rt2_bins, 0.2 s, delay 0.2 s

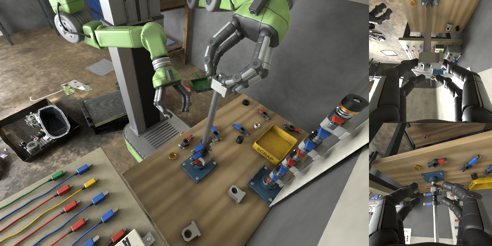R 380 -165 866, 65 -16 -75, 24 97 0, 48, tips 18 -32 147, 18 32 147, -18 32 146, -18 -31 146. L 546 -198 1103, -2 -67 -74, 100 -2 0, 41, tips 18 28 147, 18 -29 147, -18 -18 145, -18 18 145. Base. Camera 694 -448 1285, -46 48 -75, 68 73 5

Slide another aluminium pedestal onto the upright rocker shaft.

0 128 128 128 128 128 128 156 128 128 128 128 128 128 128 128 128 128 128 128 128 129 88 128 128 128 201 128 128 128 128 128 128 128 128 128 128 128 128 128 128 128
